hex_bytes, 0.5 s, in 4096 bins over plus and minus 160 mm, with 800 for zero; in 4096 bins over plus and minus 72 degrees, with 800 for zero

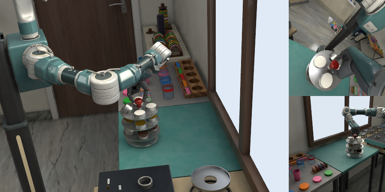R -91 742 1424, 0 100 0, -100 0 3, 18, tips 17 24 125, 16 68 125, 7 46 63, -10 43 56, -22 42 51. Base. Camera 1745, -4 46 89, 100 9 0

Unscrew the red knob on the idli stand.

80A7FA8008087FED83B7F80078F8057FD8648018007ED8348017F781A7FB7F380E801801801
